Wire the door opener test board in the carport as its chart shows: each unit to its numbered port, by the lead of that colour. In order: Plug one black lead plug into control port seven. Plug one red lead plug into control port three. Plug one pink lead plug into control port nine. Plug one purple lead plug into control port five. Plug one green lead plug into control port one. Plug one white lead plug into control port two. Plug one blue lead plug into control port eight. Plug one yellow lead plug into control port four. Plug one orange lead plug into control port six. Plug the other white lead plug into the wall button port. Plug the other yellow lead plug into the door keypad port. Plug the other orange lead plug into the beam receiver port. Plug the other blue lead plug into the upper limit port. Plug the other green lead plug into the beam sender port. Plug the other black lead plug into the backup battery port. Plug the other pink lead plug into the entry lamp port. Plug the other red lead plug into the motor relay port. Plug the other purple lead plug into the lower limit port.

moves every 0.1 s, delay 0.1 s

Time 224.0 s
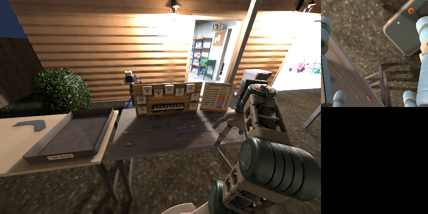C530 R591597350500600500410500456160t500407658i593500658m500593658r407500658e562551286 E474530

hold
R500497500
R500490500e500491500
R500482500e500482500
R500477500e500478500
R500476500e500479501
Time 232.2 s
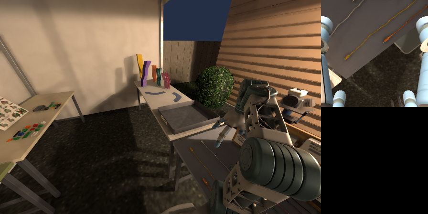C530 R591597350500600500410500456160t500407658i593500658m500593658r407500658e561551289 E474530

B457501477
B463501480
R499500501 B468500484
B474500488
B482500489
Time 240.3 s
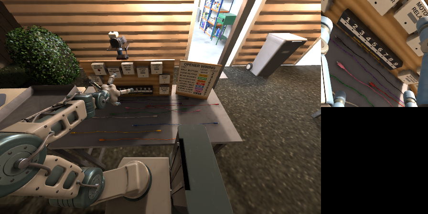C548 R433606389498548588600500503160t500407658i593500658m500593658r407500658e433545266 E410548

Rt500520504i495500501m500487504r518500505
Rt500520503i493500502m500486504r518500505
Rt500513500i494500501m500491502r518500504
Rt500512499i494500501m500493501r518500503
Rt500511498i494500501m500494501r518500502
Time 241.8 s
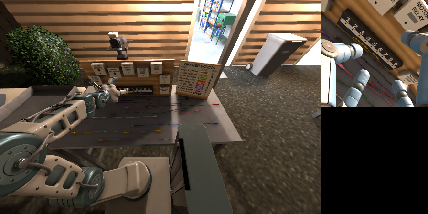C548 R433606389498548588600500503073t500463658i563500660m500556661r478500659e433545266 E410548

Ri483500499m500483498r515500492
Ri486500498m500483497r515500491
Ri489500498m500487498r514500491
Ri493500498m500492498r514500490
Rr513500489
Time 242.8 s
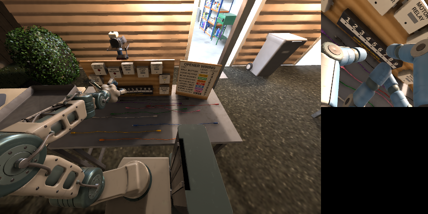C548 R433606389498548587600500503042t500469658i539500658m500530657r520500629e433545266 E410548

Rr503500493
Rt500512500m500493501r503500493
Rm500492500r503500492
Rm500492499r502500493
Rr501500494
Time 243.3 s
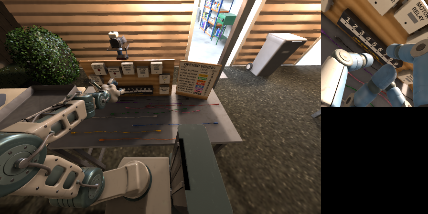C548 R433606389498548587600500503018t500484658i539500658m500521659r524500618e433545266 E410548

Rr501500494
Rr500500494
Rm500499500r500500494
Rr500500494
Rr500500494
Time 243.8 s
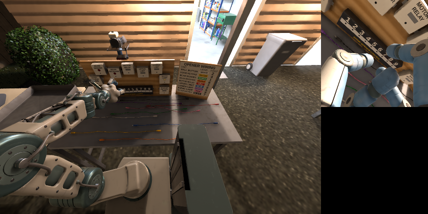C548 R433606389498548588600500503013t500484658i539500658m500516658r524500609e433545266 E410548

Rr500500494
Rr500500494
Rr499500494
hold
hold
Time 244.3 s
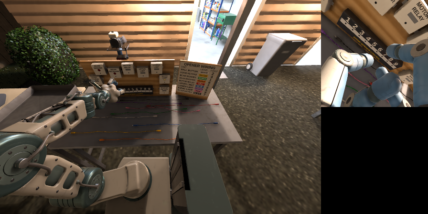C548 R433606389498548588600500503012t500484658i539500658m500516658r524500600e433545266 E410548

Rr500500499
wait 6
Ri506500500
hold
hold
hold
hold
hold
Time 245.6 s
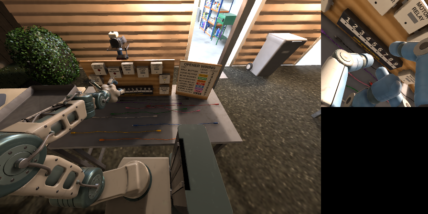C548 R433606389498548587600500503012t500484658i545500658m500516658r524500599e433545266 E410548

hold
hold
hold
Ri496500500
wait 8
R500497496498500499500
R500494490495500499500
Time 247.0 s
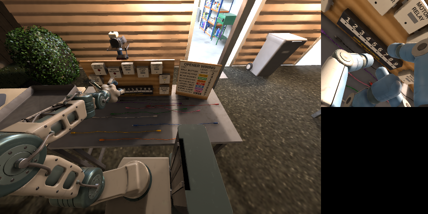C548 R433606389498549587600500503012t500484658i541500658m500516658r524500599e433545266 E410548

R499488481491500500500
R498487476487500500500
R491499482482500500500
R484513495480500499500
R482522506483500499500
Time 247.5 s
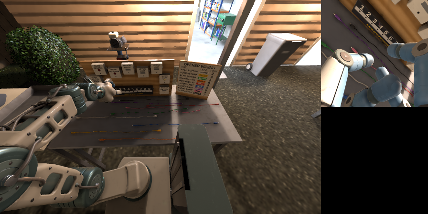C548 R430604380498567574600500503012t500484658i541500658m500516658r524500599e433545260 E410548

R484523510487500500500
R485522510489500500500
R486522511489500500500
R486523511489499500500
R485522511490499500500
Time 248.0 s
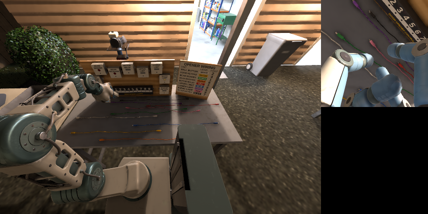C548 R422617384499583556600500502012t500484658i541500658m500516658r524500599e431546276 E410548

R485522511490500500500
R485522511490500500500
R486522512490500500500
R487522512490500500500
R486522511490500500500
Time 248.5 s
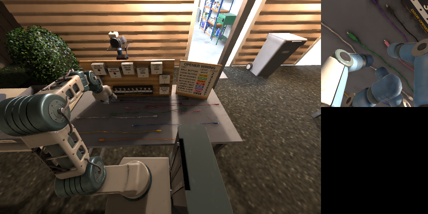C548 R414629390499592538600500503012t500484658i541500658m500516658r524500599e427549295 E410548

R486522511490499500500
R486523511490499500500e491518534
R486523511490500500500e491519533
R485523511490500500500
R486522512490500500500
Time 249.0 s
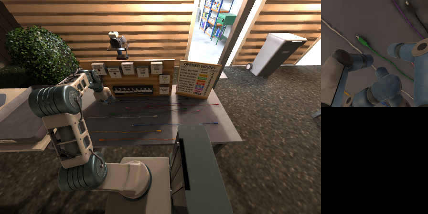C548 R406642395500598519600500503012t500484658i541500658m500516658r524500599e423557313 E410548

R486522512490500500500
R486522511490500500500
R486523511490500500500
R486523511491500500500
R486523511491500501500
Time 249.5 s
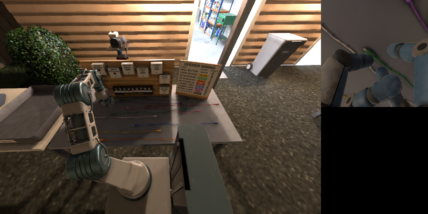C548 R399654401501600500600499503012t500484658i541500658m500516658r524500599e419568332 E410548

R486522511490500501500
R490518509492500500500
R493512506495500500500
R496505502
hold
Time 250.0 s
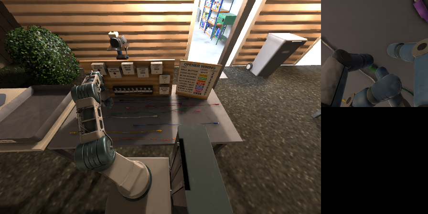C548 R393663405501599486600499503012t500484658i541500658m500516658r524500599e417581348 E410548

R501500500500500501500
R500500500
hold
R500500500i511500500
Ri515500502
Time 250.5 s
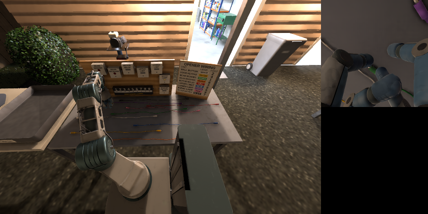C548 R393663405500599486600500503012t500484658i541500658m500516658r524500599e418581349 E410548

Ri515500502
Ri516500501
Ri516500500
Ri516500499
Ri516500498
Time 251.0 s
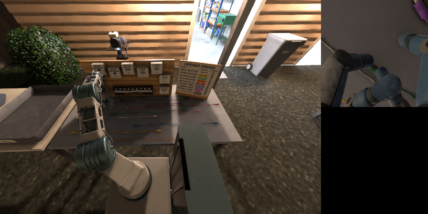C548 R393663405500599486600500503012t500484658i565500659m500516658r524500599e418581349 E410548

Ri516500497
Ri514500497
Ri511500498
Ri508500499
Ri507500499
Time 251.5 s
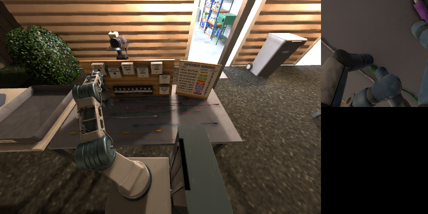C548 R393663405500599486600500503012t500484658i586500656m500516658r524500599e418581349 E410548

Ri506500499
Ri498500502
Ri506500499
Ri507500498
Ri509500497
Ri508500497
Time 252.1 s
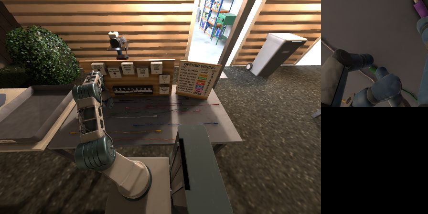C548 R393663405500599486600500503012t500484658i595500655m500516658r524500599e418581349 E410548

Ri507500497
Ri507500497
Ri506500497
Ri505500498
hold
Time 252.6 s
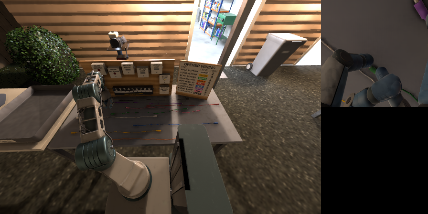C548 R393663405500599486600500503012t500484658i606500651m500516658r524500599e418581349 E410548

Ri502500499
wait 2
R500504504
R500508508
R500512512
R499514513
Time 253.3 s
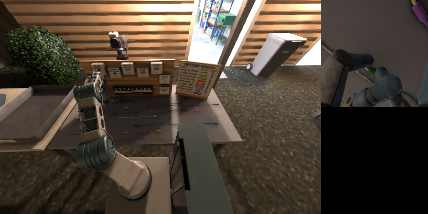C548 R393665407501599486600500503012t500484658i609500649m500516658r524500599e418583351 E410548

R499513508
R500510501
R501505492
R501501485
R500499481
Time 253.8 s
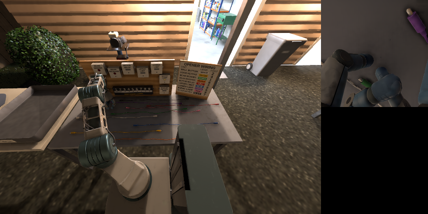C548 R393671409500599486600500503012t500484658i609500649m500516658r524500599e418587353 E410548

R500499480
R501500481
R501500481
R501500481
R500500480i498500501
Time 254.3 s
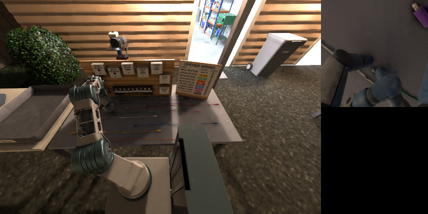C548 R393671399500599486600500503012t500484658i610500649m500516658r524500599e416580345 E410548

R500500480
R501498482i497500501
R501491489i498500501
R500484496i500500501
R500482500i502500500
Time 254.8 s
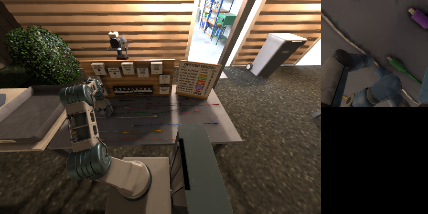C548 R393669390500599487600500503012t500484658i607500650m500516658r524500599e416574337 E410548

R500486501i502500499
R500492501
hold
hold
hold
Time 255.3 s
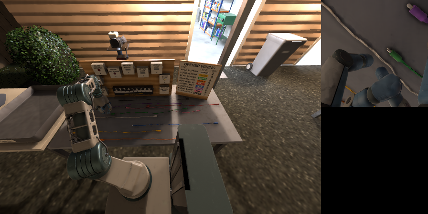C548 R393663390500599486600500503012t500484658i609500649m500516658r524500599e416572336 E410548

R500494501
R500485503
R502473507
R506466512
R518480523
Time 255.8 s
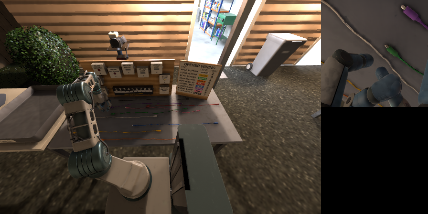C548 R394655392500599486600500503012t500484658i609500649m500516658r524500599e417570336 E410548

R528500533
R530514534e513519528
R526519529
R520520522
R517519519
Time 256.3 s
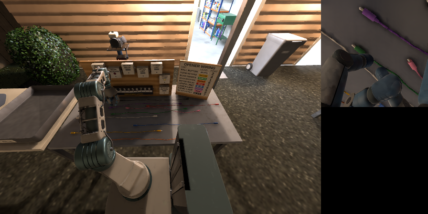C548 R407658407500599486600500503012t500484658i609500649m500516658r524500599e424576347 E410548

R513515514
R509510510
R504505505
hold
hold
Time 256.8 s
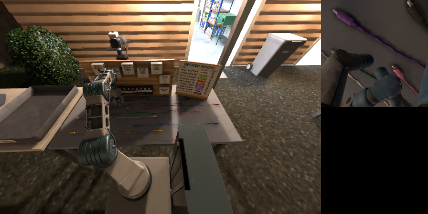C548 R412664413500599486600500503012t500484658i609500649m500516658r524500599e427581354 E410548

hold
R500506503
R500512505
R500516506
R500516505
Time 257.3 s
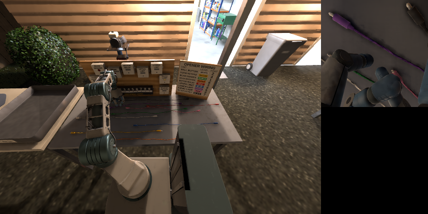C548 R412667414501599486600500503012t500484658i609500649m500516658r524500599e427583355 E410548

R500512500
R500507494
R500502486
R501500481
R501500479
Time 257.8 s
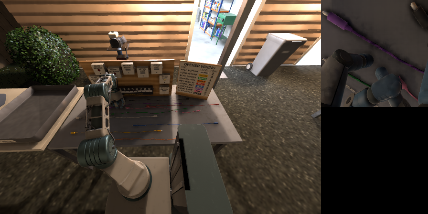C548 R412672411500599486600500503012t500484658i609500649m500516658r524500599e426584354 E410548

R501500479
R500500479
R500498480
R500492486
R500485493
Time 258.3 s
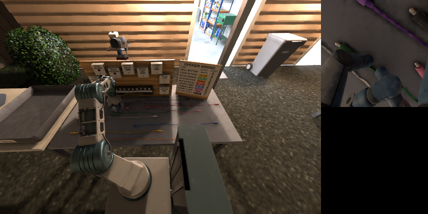C548 R413671400500599487600500503012t500484658i610500649m500516658r524500599e425577345 E410548

R500483499
R500485501
R500491501
hold
hold
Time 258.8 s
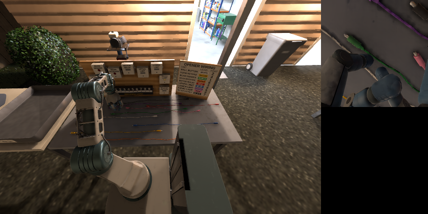C548 R413664400500599486600500503012t500484658i610500649m500516658r524500599e425573343 E410548

R500499502500496500500
R500499504500491500500
R500499508501485500500
R500499511501479500500
R500498512501475500500
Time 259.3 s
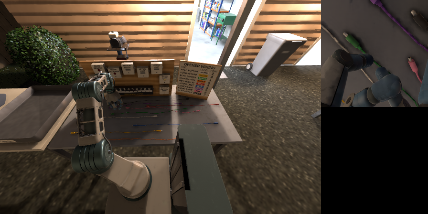C548 R413664402503599487598500520012t500484658i610500649m500516658r524500599e424574344 E410548

R500498513501473501500
R500498514502472501500
R501498514502472501500
R500497514501472501500
R500498514501472501500
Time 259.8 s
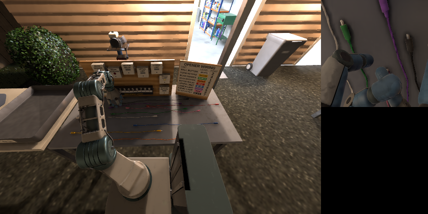C548 R413663410507599492575500566012t500484658i610500649m500516658r524500599e423575348 E410548

R501498513501472501500
R501498513501472501500
R501498514501472501500
R500498514501472502500e503503506
R500498514501472502500e503504506
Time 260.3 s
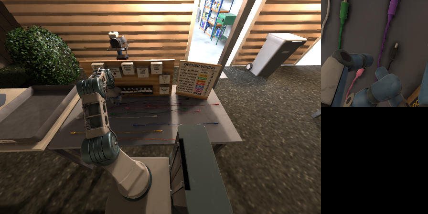C548 R413662417507600497531500595012t500484658i610500649m500516658r524500599e424575352 E410548

R501498513500472501500
R501500513500473501500
R501503512500477502500
R501507508500484501500
R500509504500492501500
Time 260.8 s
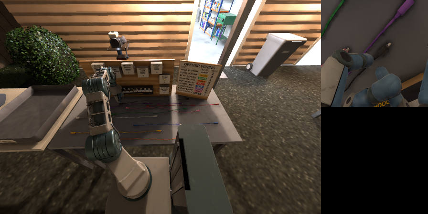C548 R414662424505600500484500599012t500484658i610500649m500516658r524500599e426577356 E410548

R500506502501497500500
hold
R500500499500500500500
hold
hold
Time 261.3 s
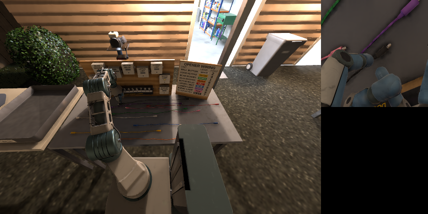C548 R414664425505600501479500598012t500484658i610500649m500516658r524500599e427579357 E410548

Ri493500504
Ri492500505
Ri485500508
Ri485500507
Ri485500507
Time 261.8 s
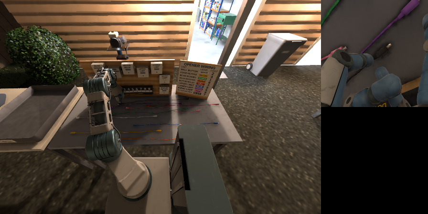C548 R414664425505600501479500598012t500484658i598500655m500516658r524500599e427579357 E410548

Ri484500506
Ri484500505
Ri485500504
Ri488500503
Ri491500501
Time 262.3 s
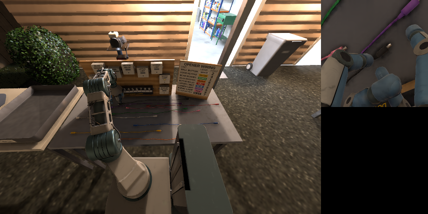C548 R414664425505600501479500598012t500484658i575500664m500516658r524500599e427579357 E410548

hold
Ri495500500
Ri506500498
Ri495500500
Ri493500500
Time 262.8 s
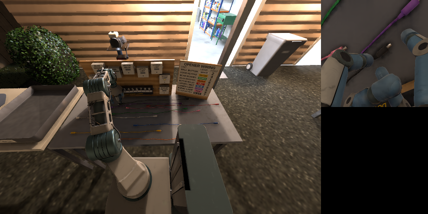C548 R414664425505600501479500598012t500484658i570500664m500516658r524500599e427579357 E410548

hold
Ri493500500
Ri494500500
Ri495500499
Ri496500499
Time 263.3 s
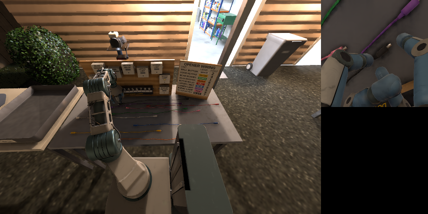C548 R414664425505600501479500598012t500484658i559500664m500516658r524500599e427579357 E410548

Ri496500499
Ri495500499
Ri495500499
Ri496500499
Ri496500499
Ri496500499
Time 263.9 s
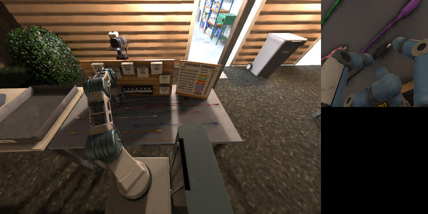C548 R414664425505600501479500598012t500484658i551500662m500516658r524500599e427579357 E410548

Ri496500498
Ri496500498
Ri496500498
Ri496500498
Ri495500498
hold
Ri498500499
hold
